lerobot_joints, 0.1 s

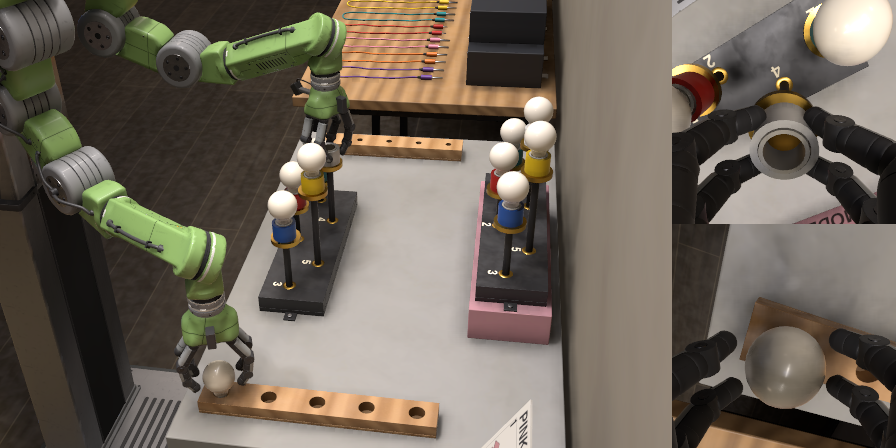R joints 30 -27 62 57 143 113 93, 391 -374 69, 0 0 -100, 94 35 0, 61, tips 19 -39 146, 18 38 146, -18 39 147, -18 -39 146. L joints -4 -20 78 52 55 -142 -60, 482 167 211, 0 0 -100, 49 87 0, 24, tips 19 20 146, 18 -20 146, -18 -20 146, -18 21 146. Torso joints 806. Base. Camera 844 -1428 1121, -18 81 -56, 98 19 -4
{"right_j1.pos": 29.7, "right_j2.pos": -27.1, "right_j3.pos": 62.3, "right_j4.pos": 57.0, "right_j5.pos": 143.3, "right_j6.pos": 112.5, "right_j7.pos": 92.9, "right_grip.pos": 49, "right_thumb_x.pos": 18.8, "right_thumb_y.pos": -38.9, "right_thumb_z.pos": 146.1, "right_index_x.pos": 18.4, "right_index_y.pos": 38.4, "right_index_z.pos": 146.2, "right_middle_x.pos": -18.4, "right_middle_y.pos": 38.6, "right_middle_z.pos": 146.5, "right_ring_x.pos": -18.4, "right_ring_y.pos": -38.9, "right_ring_z.pos": 146.4, "left_j1.pos": -4.2, "left_j2.pos": -20.5, "left_j3.pos": 78.1, "left_j4.pos": 52.0, "left_j5.pos": 55.4, "left_j6.pos": -141.7, "left_j7.pos": -60.1, "left_grip.pos": 19, "left_thumb_x.pos": 18.6, "left_thumb_y.pos": 20.1, "left_thumb_z.pos": 145.5, "left_index_x.pos": 18.4, "left_index_y.pos": -19.8, "left_index_z.pos": 145.8, "left_middle_x.pos": -18.4, "left_middle_y.pos": -20.0, "left_middle_z.pos": 145.7, "left_ring_x.pos": -18.4, "left_ring_y.pos": 20.8, "left_ring_z.pos": 145.6, "t1.pos": 805.5, "forward.pos": 0.0, "left.pos": 0.0, "turn_left.pos": 0.0}

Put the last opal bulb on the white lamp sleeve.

{"right_j1.pos": 29.7, "right_j2.pos": -27.1, "right_j3.pos": 62.3, "right_j4.pos": 57.0, "right_j5.pos": 143.3, "right_j6.pos": 112.5, "right_j7.pos": 92.9, "right_grip.pos": 44, "right_thumb_x.pos": 18.8, "right_thumb_y.pos": -33.9, "right_thumb_z.pos": 146.1, "right_index_x.pos": 18.4, "right_index_y.pos": 33.4, "right_index_z.pos": 146.2, "right_middle_x.pos": -18.4, "right_middle_y.pos": 33.6, "right_middle_z.pos": 146.5, "right_ring_x.pos": -18.4, "right_ring_y.pos": -33.9, "right_ring_z.pos": 146.4, "left_j1.pos": -4.2, "left_j2.pos": -20.4, "left_j3.pos": 78.0, "left_j4.pos": 52.0, "left_j5.pos": 55.3, "left_j6.pos": -141.7, "left_j7.pos": -60.1, "left_grip.pos": 7, "left_thumb_x.pos": 18.6, "left_thumb_y.pos": 15.1, "left_thumb_z.pos": 144.5, "left_index_x.pos": 19.4, "left_index_y.pos": -12.8, "left_index_z.pos": 143.7, "left_middle_x.pos": -17.4, "left_middle_y.pos": -13.1, "left_middle_z.pos": 143.7, "left_ring_x.pos": -17.4, "left_ring_y.pos": 12.6, "left_ring_z.pos": 143.5, "t1.pos": 805.5, "forward.pos": -0.1, "left.pos": 0.0, "turn_left.pos": 0.0}
